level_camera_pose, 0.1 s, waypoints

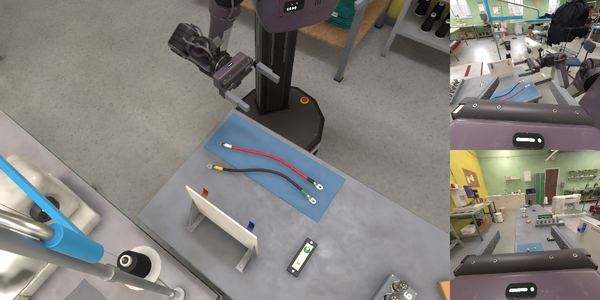R 28 686 528, 73 7 -68, -68 -2 -73, 110. L 234 540 702, -82 29 -49, -48 11 87, 110. Base. Camera 965, -8 88 47, 100 9 0
R507671382573507432432498427110 L558635425418529451452511587110 B500500500

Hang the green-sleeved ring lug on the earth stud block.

R509674379 L559635425
